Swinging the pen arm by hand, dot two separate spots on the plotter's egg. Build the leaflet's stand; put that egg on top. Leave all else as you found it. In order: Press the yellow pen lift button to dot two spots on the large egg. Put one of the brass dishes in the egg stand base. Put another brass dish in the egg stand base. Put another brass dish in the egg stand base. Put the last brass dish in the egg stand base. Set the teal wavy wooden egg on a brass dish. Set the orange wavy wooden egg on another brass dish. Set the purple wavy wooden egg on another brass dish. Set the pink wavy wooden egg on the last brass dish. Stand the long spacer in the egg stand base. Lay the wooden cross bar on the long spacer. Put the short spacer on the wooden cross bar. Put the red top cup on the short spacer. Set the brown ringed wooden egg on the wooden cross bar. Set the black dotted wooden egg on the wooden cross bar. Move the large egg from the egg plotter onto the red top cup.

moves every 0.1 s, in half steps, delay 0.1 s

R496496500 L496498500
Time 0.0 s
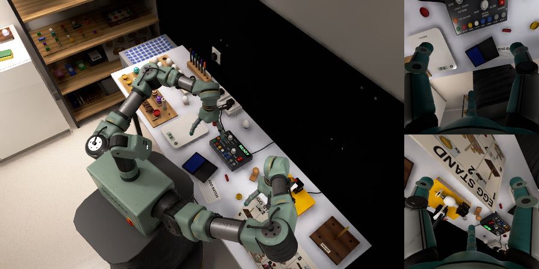C555 R565788377500600500424500566142t500418647i571541647m429541647e551709310 L509781458500600500576500434142t500582647i571459647m429459647e447731489

R496494500 L496494500
R498484500e502486504 L496484500e502488498
R498468500e504470504 L498468500e502472498
R498450500e502454504 L498450500e502454498
R496434500e500442504 L498436500e502442496
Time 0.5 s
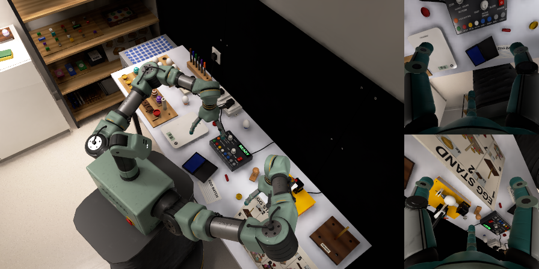C555 R565786377500600500424500566142t500418647i571541647m429541647e551708310 L509778458500600500576500434142t500582647i571459647m429459647e446729489

R496432500e500440504 L496432500e502440496
R496434500e500440504 L496434500e502440498
R498438500e502442504 L496438498e502444498
R498440500e502444504 L498440500e502444498
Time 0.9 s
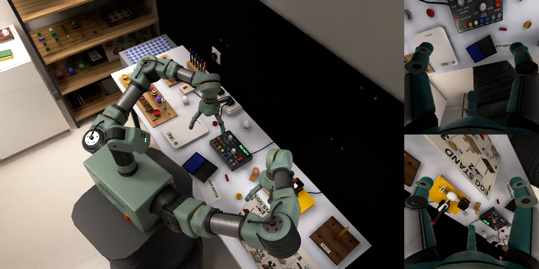C555 R564776377500600500424500566142t500418647i571541647m429541647e550699310 L509768458500600500576500434142t500582647i571459647m429459647e446720489

R498442498e504446504 L498444500e502448500
R496440498e504444504 L498442500e502446500
R496438500e504442504 L496440500e502444500
R496438500e504440506 L496440500e502442500
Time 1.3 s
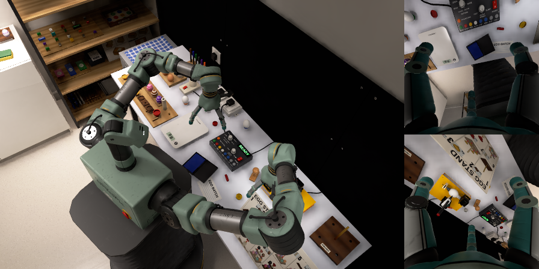C555 R565767377500600500424500566142t500418647i571541647m429541647e550690310 L509760458500600500576500434142t500582647i571459647m429459647e446712489

R496438500e504440506 L496438500e502442500
R496440500e504440506 L496440500e502442500
R498446500e506444506 L496446500e504448500
R498458500e508454506 L496460500e504458502
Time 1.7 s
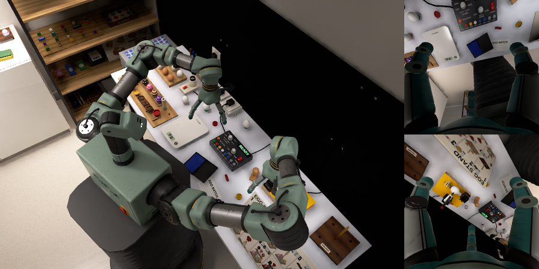C555 R564758377500600500424500566142t500418647i571541647m429541647e550681310 L509750458500600500576500434142t500582647i571459647m429459647e446702489

L496476500
hold
hold
hold
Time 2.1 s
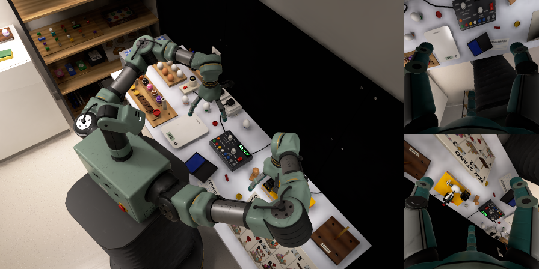C555 R565754377500600500424500566142t500418647i571541647m429541647e551675310 L509747458500600500575500434142t500582647i571459647m429459647e446697489

hold
B498495495
B492485485
B484472472
B477461461
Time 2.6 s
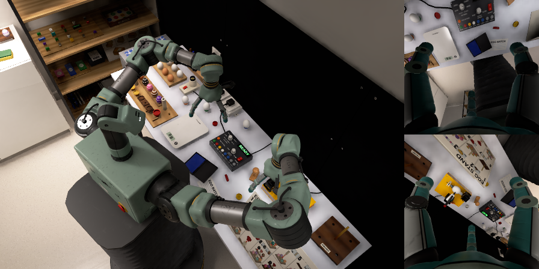C555 R565754374500600499426500567142t500418647i571541647m429541647e551675306 L511747456500600499574499433142t500582647i571459647m429459647e450697487

B472453453
B470449449
L498496496 B471450449
B474455455
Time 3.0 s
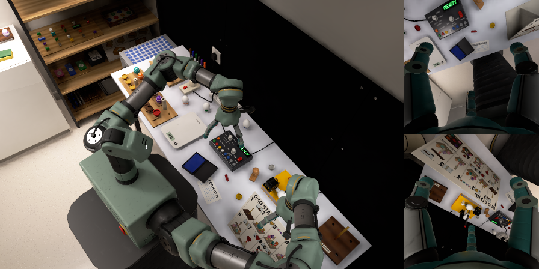C555 R571754334499600500435499576142t500418647i571541647m429541647e547676270 L528747422500600500565500424142t500582647i571459647m429459647e471697463

B479464464
B486477476
B494490489
hold
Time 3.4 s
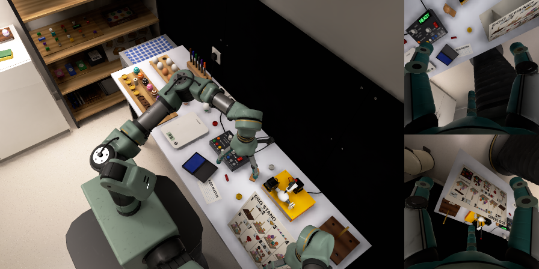C555 R572754302500600501443499582142t500418647i571541647m429541647e542675243 L538746394500600501557501418142t500582647i571459647m429459647e485697443

R498496509
hold
hold
hold
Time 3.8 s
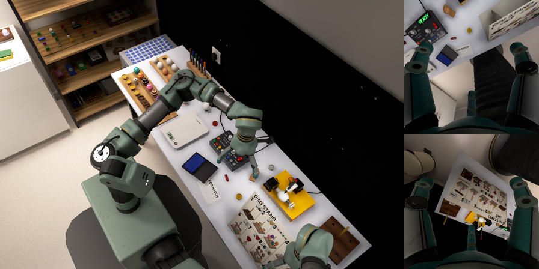C555 R571754304500600499444500583142t500418647i571541647m429541647e541675242 L538747396500600499556500417142t500582647i571459647m429459647e486697442

hold
hold
hold
hold
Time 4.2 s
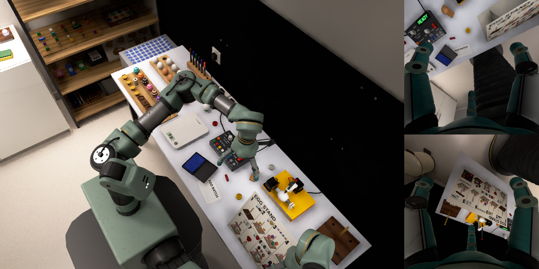C555 R571754301500600500444499583142t500418647i571541647m429541647e541676241 L538746394500600500556500417142t500582647i571459647m429459647e486697441

hold
hold
hold
E508500
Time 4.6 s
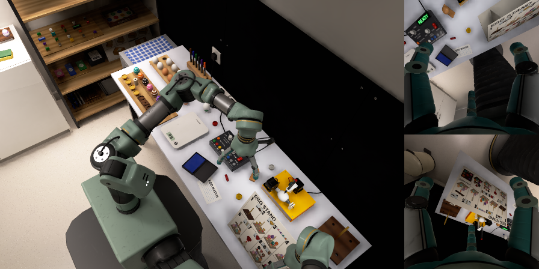C555 R571754303500600500444500583142t500418647i571541647m429541647e541675241 L538747395500600500556500417142t500582647i571459647m429459647e486697441

E532501
E565502
E595503
L496498502 E610504
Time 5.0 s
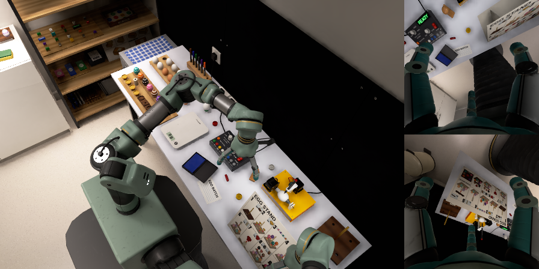C555 R571754302500600500444500583142t500418647i571541647m429541647e541675241 L538747394500600500556500417142t500582647i571459647m429459647e486697441

E605504
E580503
hold
hold
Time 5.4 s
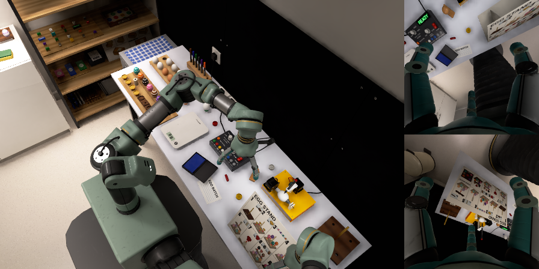C555 R571754302500600500444500583142t500418647i571541647m429541647e541675241 L538747395500600500556500417142t500582647i571459647m429459647e486697441

hold
hold
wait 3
Lt500495502i498501501m502501501
Lt500470509i486507506m513508506
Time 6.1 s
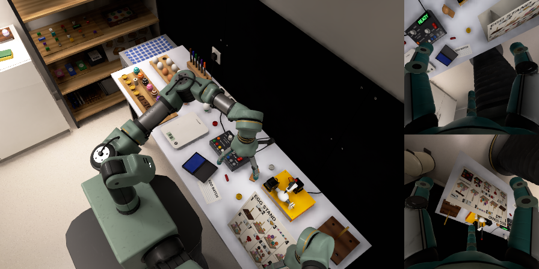C555 R571754302500600500444500583142t500418647i571541647m429541647e541675241 L538747395500600500556500417142t500582647i571459647m429459647e486697441

Lt500437509i466516510m532519510
Lt500412494i455522509m543526509
Lt500416477i458521504m540524504
Lt500448477i474513500m525515501
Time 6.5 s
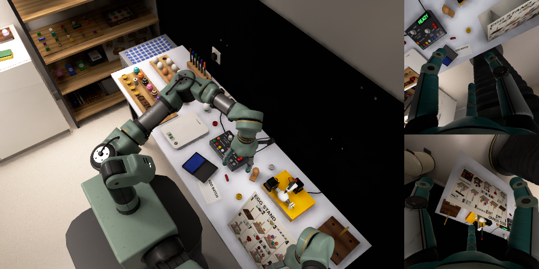C555 R571754302500600500444500583142t500418647i571541647m429541647e541675241 L538747395500600500556500417069t500523657i544472656m454474656e486697441

Lm512507499
Lt500493494i491505498m509505498
Lt500505503i492506493m510505492
Lt500516509i493507478m508504477
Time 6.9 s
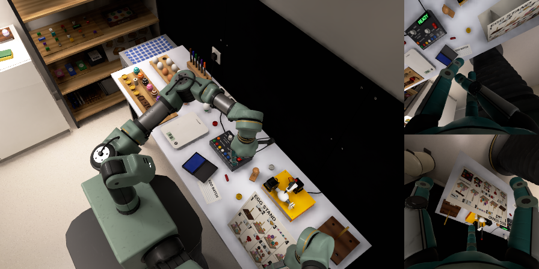C555 R571754302500600500444500583142t500418647i571541647m429541647e541675241 L538747395500600500556500417034t500470633i518485656m480489656e486697441

Lt500524512i499505461m502501461
Lt500524511i507499461m494496461
Lt500519508
Lt500512505i501497489m499497489
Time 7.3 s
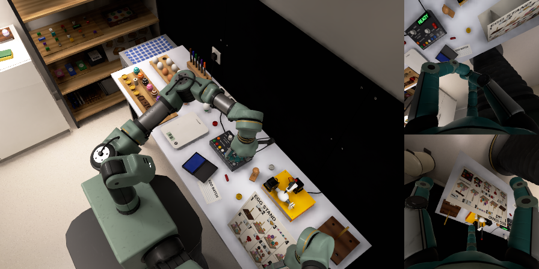C555 R571754302500600500444500583142t500418647i571541647m429541647e541675241 L538747395500600500556500417014t500486641i514494623m486495623e486697441

Lt500504501i502499497m498498496
Li501499498m499499498
R504496502503500497500t500507500i494496500m506496500 L495504507
R518492504513500490500t500512500i490494500m510494500 L493514521
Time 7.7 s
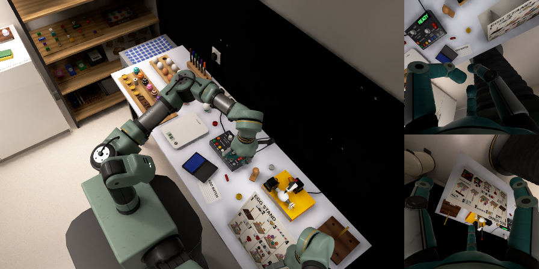C555 R571754302500600500444500583142t500418647i571541647m429541647e541675241 L538747395500600500556500417009t500500647i516491609m484490609e486697441

R539488506526500481500t500511500i490494500m510494500 L491532542
R561484509542500468500t500509499i491495499m509495499 L486554568
R578480510553500460500t500506500i491495500m509495500 L480574592
R590480513559500454500t500505500i490495500m510495500 L475592611
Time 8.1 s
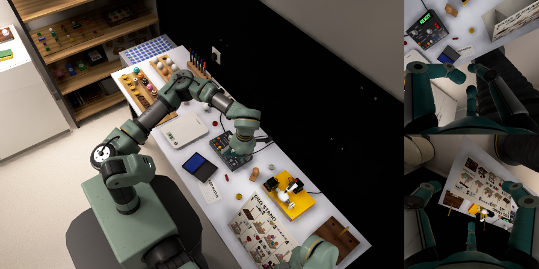C555 R578753304510598514443494582118t500432647i558533647m442533647e540680236 L537752401500600500556500417010t500500647i516490609m484490608e484700445

R588480512559500456500t500506500i490494500m510494500 L476594616
R578482512552500461500t500507500i490494500m510494500 L476586605
R565486511542500468500t500508500i490494500m510494500 L479572589
R554488511536500472500t500508500i490494500m510494500e496594474 L482562577
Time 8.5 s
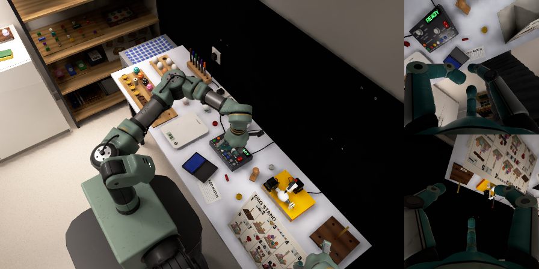C555 R592750306530585543441482578095t500440647i546526647m454526647e537702222 L534766418500600500556500417010t500500647i516490609m484490608e475708455

R557490520537498470500t500508500i490494500m510494500 L481566583
R564492539540496463500t500508500i490494500m510494500 L478582601
R553500563533492464500t500508500i489494500m511494500 L476590614
R527512588516488474500t500511500i489494500m511494500e563640545 L475590611
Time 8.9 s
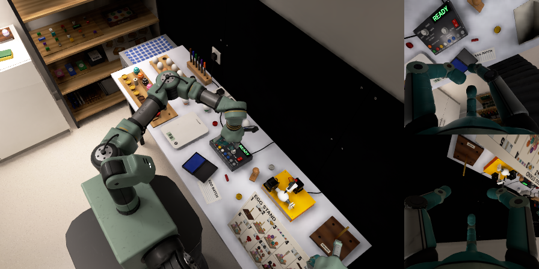C555 R603748310542569559436476573070t500450647i534520647m466520647e537714219 L531777431500600500556500417010t500500647i516490609m484490608e468715460

R500522605496484485500t500512500i495497500m505497500e590662583 L479584602
R471528622481482494500t500512500i496498500m504498500 L479584602
R442530638468480499500t500512500 L477592612
R416534651462478501500t500507498i488493496m512493496 L473602626
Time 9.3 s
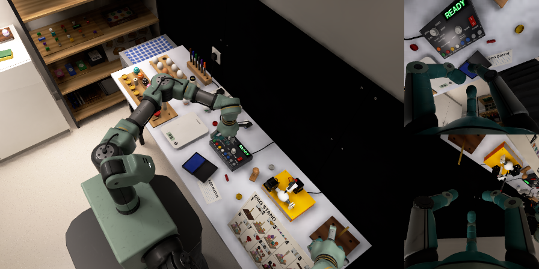C555 R603752326542566562429482568049t500464647i526515647m474515647e547734227 L529791447500600500556500417010t500500647i516490609m484490608e461723465

R400534655457478503500t500503500i499499500m501499500 L470608633
R395540655457478503500t500507498i492495497m508495497 L472608630
R400548655456478505500t500502501i505503502m495503502 L473602617
R422564654458478506500 L479590589
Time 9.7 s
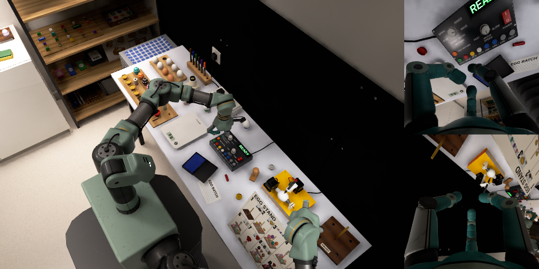C555 R589759349534579551421495561033t500472646i520511645m480511645e563743252 L525808467499600499556500417010t500500647i516490609m484490608e456731466

R451582653459478508500t500498501e549490694 L485576559
R486598647462480507500m498501500e531490679 L492554529
R521610638466484507500e516494664 L495532511
R543616621471486507500e503502643
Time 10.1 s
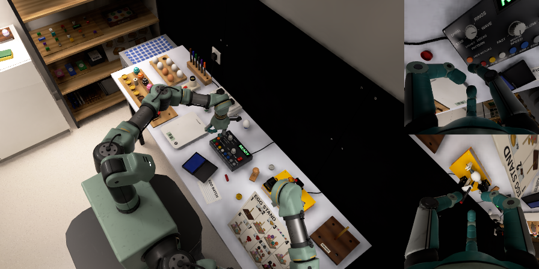C555 R582772373526590536415503552041t500471647i525514647m475514647e572742282 L523819477500600499556500417010t500500647i516490609m484490608e456739466

R549618602478490506500
R542608573483492504500
R528592545
R515566520
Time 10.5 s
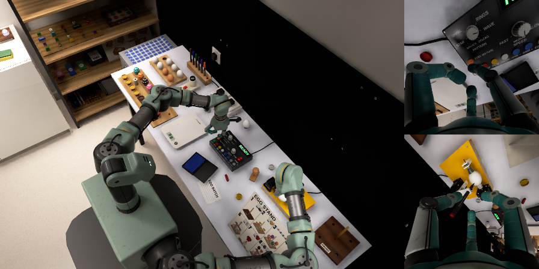C555 R588790388521594525412507546042t500471647i525514647m475514646e572743302 L523821477500600500556500417010t500500647i516490609m484490608e456740465

R507540505
hold
hold
hold
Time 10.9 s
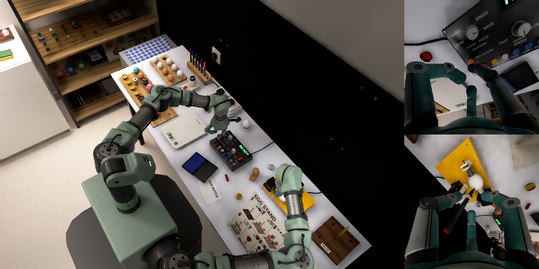C555 R590797390521595524411508546042t500471647i525514647m475514646e571747305 L522821477500600500556500417010t500500647i516490609m484490608e456740466

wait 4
R497494497 L497494497
L497492497
R497494497
hold
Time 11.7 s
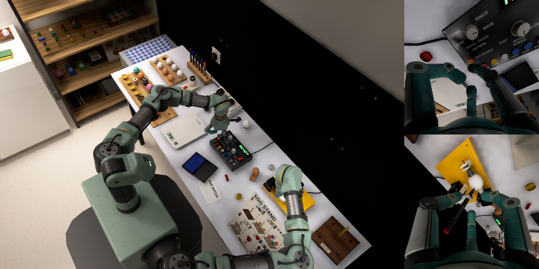C555 R590797390521595525411508546042t500471647i525514647m475514646e571748305 L522820477500600500556500417010t500500647i516490609m484490608e456740466

hold
R502508501 L500514496
R505518504 L502530495
R508528508 L502540495500502500500
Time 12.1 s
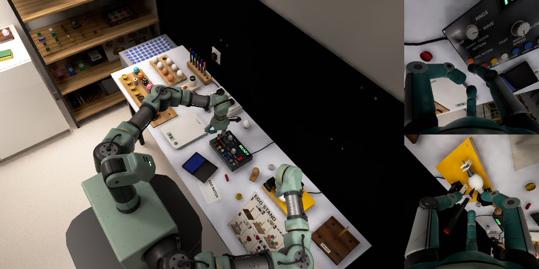C555 R590797390521595525411508546042t500471647i525514647m475514646e571748305 L522821477500600500556500417010t500500647i516490609m484490608e456740466

R511532509498502499500e494510519 L502536496
R513530510e496504520 L499524497
R511526509e497498521
R508516506 L496494498
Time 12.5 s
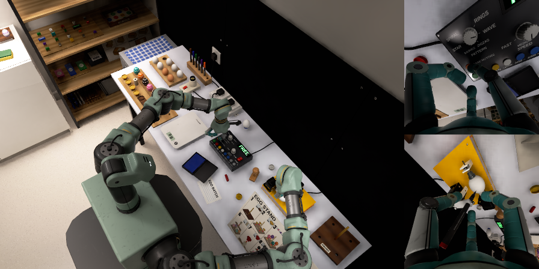C555 R592802391521595524412508546042t500471647i525514647m475514646e570749307 L523826476500600500556500417010t500499646i516490609m484490608e457743464

R505508504 L496480500
L496474500t500502501
L497472497
L498478480
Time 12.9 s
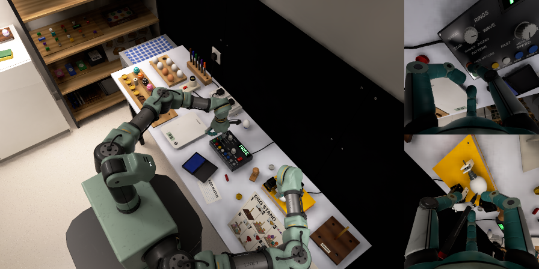C555 R593804392521595523412508547042t500471647i525514647m475514646e570749308 L523824477500600500556500417010t500500647i516490609m484490608e457742465

L500484461
L503488443
L504494432
R499498497 L505502434e505512493
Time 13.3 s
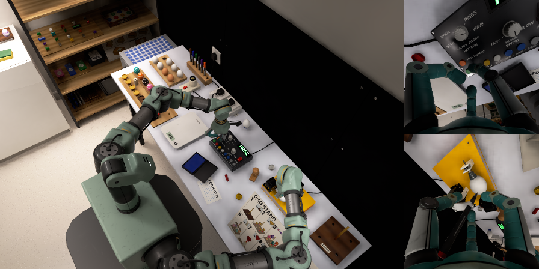C555 R593804392521595524412508547042t500471647i525514647m475514646e570749308 L523822471500600500556500417010t500500647i516490609m484490608e456741465

L502508444e506522492
L501510463e508518492
hold
hold
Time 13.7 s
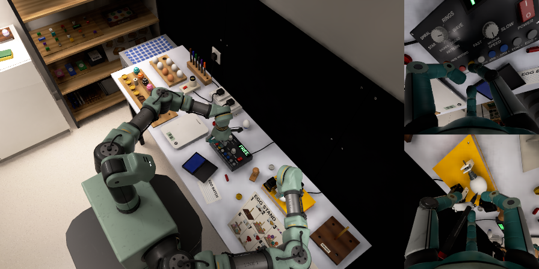C555 R593804392521595524412508547042t500471647i525514647m475514646e570749308 L524823464500600500556500417010t500500647i516490609m484490608e456743465

hold
L499496497
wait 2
R497496503495500496500
R492496508490500493500
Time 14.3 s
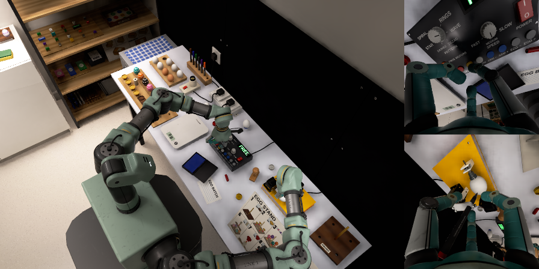C555 R593804392521595524412508547042t500471647i525514647m475514646e570749308 L524824463500600500556500417010t500500647i516490609m484490608e456743465

R486496516480500487500e494470559
R482496521472500484500e492452579
R482496525468500477500e487442590
R483498523467500477500e480440600
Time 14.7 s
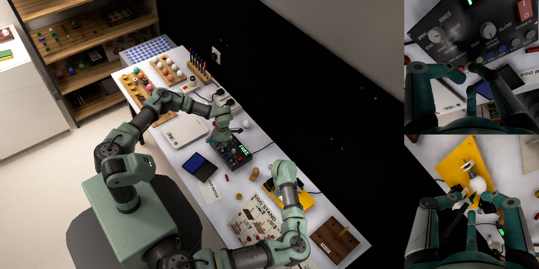C555 R591804395527595514413519545042t500471647i525514647m475514646e569745314 L524824463500600500556500417010t500500647i516490609m484490608e456743465

R485498520470500478500e477452588
R487498514475500482500e476464575
R492496508483500488500e481478553
R497496503492500494500e489488526 L499498497
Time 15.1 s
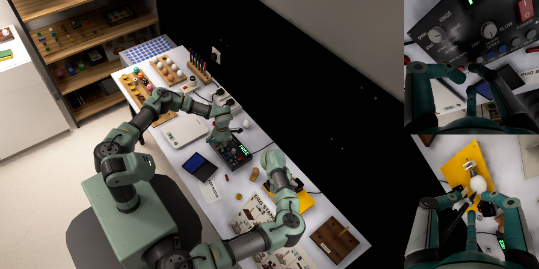C555 R589805398538593499416535541042t500471647i525514647m475514646e567737327 L524824463500600500556500417010t500500647i516490609m484490608e456743465

R503496493504500502500 L500510496
R506494487514500508500e512504473 L500520496
Re512506468 L500520496
R504496491510500507500 L499510497
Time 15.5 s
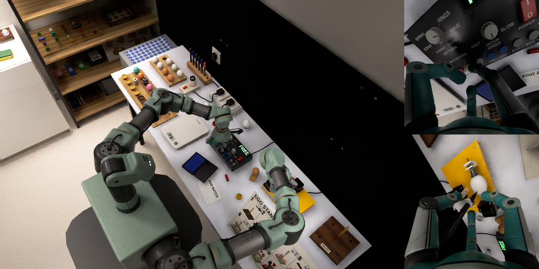C555 R590804397537593500415534541042t500471647i525514647m475514646e566736328 L524826463500600500556500417010t500500647i516490609m484490608e457744464

L498492499
R499498497 L496482500t500501501
L498478499
hold
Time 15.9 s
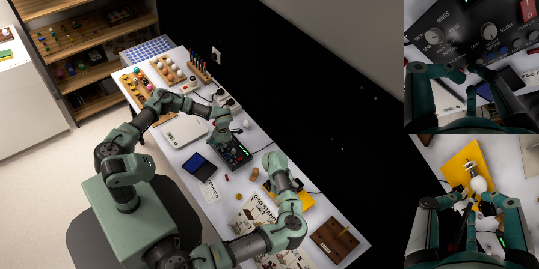C555 R590804397535594503415531542042t500471647i525514647m475514646e568736325 L524825463500600500556500417010t500500647i516490609m484490608e457744464

L499488497
L497496497
L497508497
L499520497
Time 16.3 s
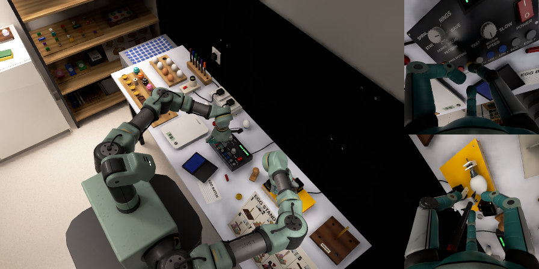C555 R590804397535594503415531542042t500471647i525514647m475514646e568736325 L524824463500600500556500417010t500500647i516490609m484490608e456743465

L499520497
L499510497
L498494499
L498482499
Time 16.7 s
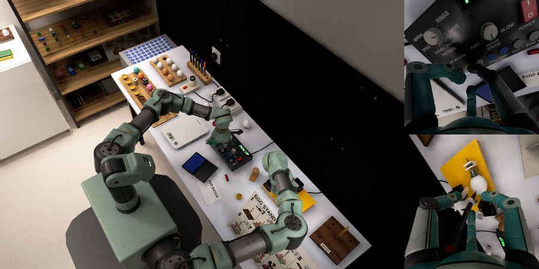C555 R590804397535594503415531542042t500471647i525514647m475514646e568736325 L524826463500600500556500417010t500499646i516490609m484490608e457744464

L498480499
L498482499t500502500
Lt500501500
hold
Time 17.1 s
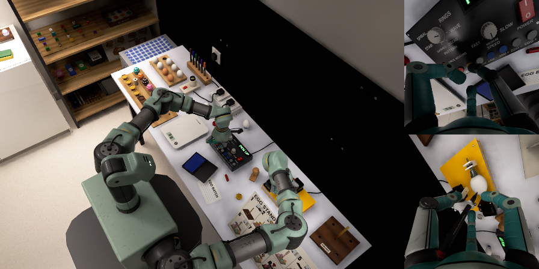C555 R590804397535594503415531542042t500471647i525514647m475514646e568736325 L524824463500600500556500417010t500500647i516490609m484490608e457743465

hold
Lt500499500
R500498496502500501500
R504498491508500506500
R507498484517500512500
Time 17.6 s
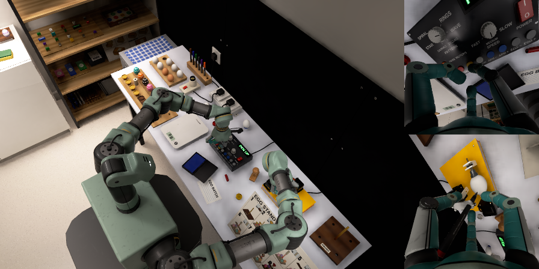C555 R590804397535594503415531542042t500471647i525514647m475514646e568736325 L524824463500600500556500417010t500500647i516490609m484490608e456743465

R512498477527500518500
R515498470533500523500
R518498469539500526500
R519500467541500527500
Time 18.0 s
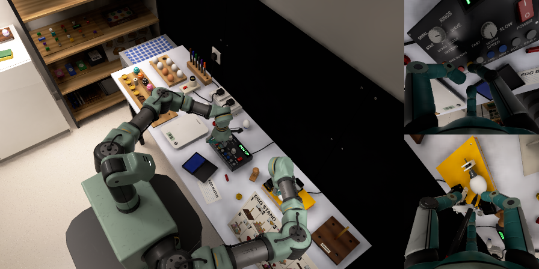C555 R591804395528595514413519545042t500471647i525514647m475514646e570739316 L524824463500600500556500417010t500500647i516490609m484490608e456743465

R519502467541500527500
R519504467542500525500
R519508467541500527500
R518510469541500527500
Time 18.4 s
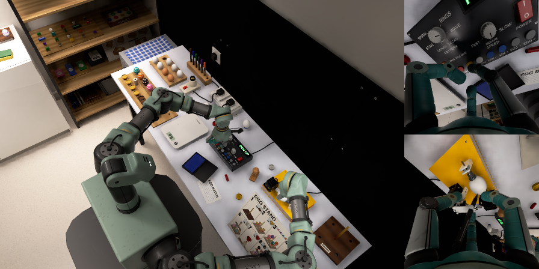C555 R594805391514593533412496547042t500471647i525514647m475514646e572746301 L524824463500600500556500417010t500500647i516490609m484490608e456743465

R518512469541500527500
R517512470540500524500
R515512476534500522500
R511510481530502517500
